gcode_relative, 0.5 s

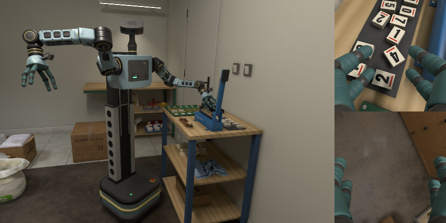R 165 -654 321, 40 -14 -91, 38 -88 30, 112, tips 19 -66 131, 19 66 131, -19 66 131, -19 -66 131. L 494 412 84, 71 -23 -66, -30 -95 1, 46, tips 19 31 131, 19 -31 131, -19 -31 131, -19 31 131. Base. Camera 1184 -1019 468, -60 76 -27, 78 63 2

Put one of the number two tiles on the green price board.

T1 G91 G1 X0.1 Y-0.3 Z-0.2
T2 G91 G1 X87.0 Y-3.8 Z-8.7 A-0.3 B-0.6 C32.0 S46.1
